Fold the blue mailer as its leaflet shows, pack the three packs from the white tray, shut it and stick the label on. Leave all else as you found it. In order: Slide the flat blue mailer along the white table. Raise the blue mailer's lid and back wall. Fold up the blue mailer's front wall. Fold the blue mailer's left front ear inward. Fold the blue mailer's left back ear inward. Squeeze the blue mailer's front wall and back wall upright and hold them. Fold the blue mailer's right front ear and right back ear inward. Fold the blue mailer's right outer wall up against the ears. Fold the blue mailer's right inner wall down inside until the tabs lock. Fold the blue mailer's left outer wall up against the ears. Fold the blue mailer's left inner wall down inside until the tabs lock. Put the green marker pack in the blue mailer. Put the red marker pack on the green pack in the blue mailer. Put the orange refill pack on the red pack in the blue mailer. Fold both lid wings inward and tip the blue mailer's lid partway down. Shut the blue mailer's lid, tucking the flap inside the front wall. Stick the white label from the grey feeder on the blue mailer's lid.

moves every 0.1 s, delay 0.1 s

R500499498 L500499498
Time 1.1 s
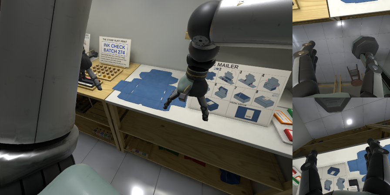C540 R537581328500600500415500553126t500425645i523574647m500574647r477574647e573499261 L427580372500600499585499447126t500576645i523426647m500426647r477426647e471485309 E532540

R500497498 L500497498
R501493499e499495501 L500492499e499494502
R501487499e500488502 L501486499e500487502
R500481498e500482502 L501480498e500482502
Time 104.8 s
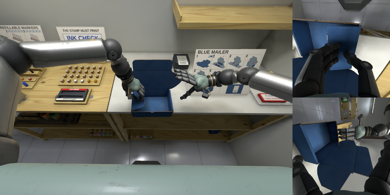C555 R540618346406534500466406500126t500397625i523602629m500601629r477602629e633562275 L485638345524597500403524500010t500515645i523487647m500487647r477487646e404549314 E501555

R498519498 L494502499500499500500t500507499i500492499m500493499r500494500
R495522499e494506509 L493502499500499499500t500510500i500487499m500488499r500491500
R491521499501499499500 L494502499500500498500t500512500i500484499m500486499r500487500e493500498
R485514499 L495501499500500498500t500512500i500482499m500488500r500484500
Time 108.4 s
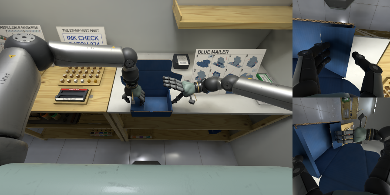C555 R528630346406534500466406500126t500397625i523602629m500601629r477602629e628567282 L480650345500600500400500500058t500538645i523463647m500463647r477463647e418549319 E501555

R505490499t500510508i500491505m500491505r500490505 L502513500500501511500m500505500e541494507
R507487499t500512510i500489507m500489507r500489507 L501515500500500511500t500495500i500505500m500505500r500505500e539497506
R507487500t500512510i500489508m500488508r500489508 L498513499501500509500t500495500i500499500m500501500r500499500e529501503
R506488500t500511508i500489507m500488508r500489508 L495512499501500508500t500499500i500501500m500501500r500501500e524503502
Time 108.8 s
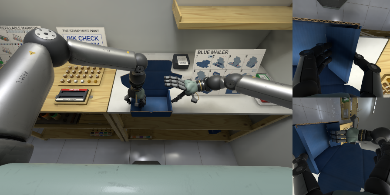C555 R530627346406534500466406500126t500405631i523593634m500593634r477593634e629566280 L481655345488599499401488500049t500534645i523467647m500467647r477467646e430547321 E501555

R505488499t500511508i500489507m500489508r500488508 L495511499500500507500t500495499i500503499m500503499r500502499e524502501
R506486500t500511508i500489507m500489507r500487508 L497507500500500505500t500496499
R507489499t500511507i500489506m500488505r500488506 L498505499500500503500t500495499i500504500m500504499r500504500
R504493499t500513504i500488504m500488503r500488503 L498503499m500503500
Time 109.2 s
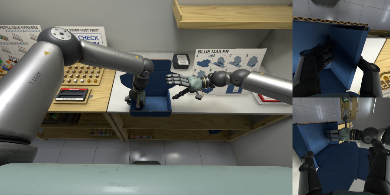C555 R534620346406534500466406500126t500417642i523579644m500578645r477578645e631563278 L479658345478597500403478500043t500530644i523470646m500470646r477469646e439546322 E501555

R500497499t500513502i500488502m500488501r500488501 Lt500495499i500502500m500503500r500503500
Rt500510500i500489500m500490500r500489500 Lt500494499i500503500m500503500r500503500
Rt500502500i500490500m500490500r500490500 Lt500493499i500503500m500503500r500504500
Ri500490500m500490500r500490500 Lt500493499i500504500m500504500r500504500
